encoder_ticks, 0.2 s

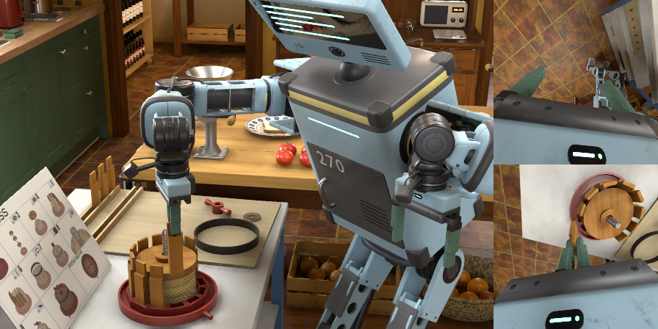R joints 118 17 -89 80 -86 93 79, 545 -58 235, 0 0 -100, -27 -96 0, 7. L joints 134 90 -85 130 -72 110 -137, 306 412 310, -1 0 -100, 0 -100 0, 110. Torso joints 438. Base. Camera 1270 1205 944, -55 -75 -37, -81 59 0
3389,2240,1038,2959,1069,3109,2947,7,3573,3076,1082,3530,1227,3300,490,110,438,0,0,2048

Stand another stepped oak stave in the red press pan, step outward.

3343,2242,1014,2971,1031,3064,2958,0,3574,3077,1082,3531,1227,3300,490,110,438,0,0,2048
